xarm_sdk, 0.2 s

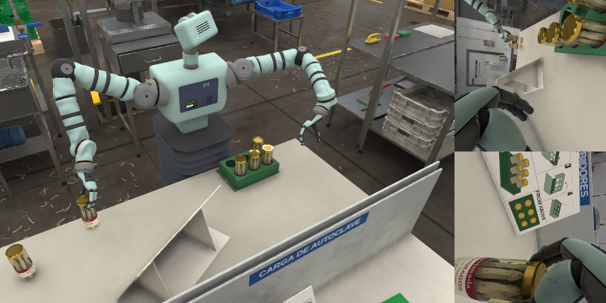R 293 -575 174, 19 -52 -83, 96 27 5, 48, tips 13 10 105, 17 71 106, 3 69 105. L 461 340 232, 55 -17 -82, 16 98 -9, 65, tips 13 -1 105, 18 -78 105, 3 -78 105. Base. Camera 1311 -553 1088, -69 39 -61, 49 87 0
right.set_servo_cartesian([293.3, -575.0, 174.5, 176.4, 33.6, 103.4])
right.set_gripper_position(503)
right.move_thumb(13.5, 9.7, 104.7)
right.move_index(17.3, 70.9, 105.6)
right.move_middle(3.1, 69.2, 105.3)
left.set_servo_cartesian([461.2, 340.1, 232.0, -173.4, 34.6, 174.8])
left.set_gripper_position(681)
left.move_thumb(12.9, -0.8, 104.5)
left.move_index(17.9, -78.0, 105.4)
left.move_middle(3.2, -77.9, 105.4)
base.move(0.0, 0.0, 0.0)

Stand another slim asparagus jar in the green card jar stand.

right.set_servo_cartesian([319.1, -530.5, 187.9, 175.3, 33.3, 111.8])
right.set_gripper_position(346)
right.move_thumb(14.8, 37.2, 98.4)
right.move_index(16.8, 52.5, 103.4)
right.move_middle(3.4, 58.4, 103.2)
left.set_servo_cartesian([461.0, 340.2, 232.0, -173.4, 34.7, 174.8])
left.set_gripper_position(683)
left.move_thumb(13.1, -0.2, 104.5)
left.move_index(18.0, -77.8, 105.4)
left.move_middle(3.2, -78.7, 105.3)
base.move(0.0, -0.1, 0.0)
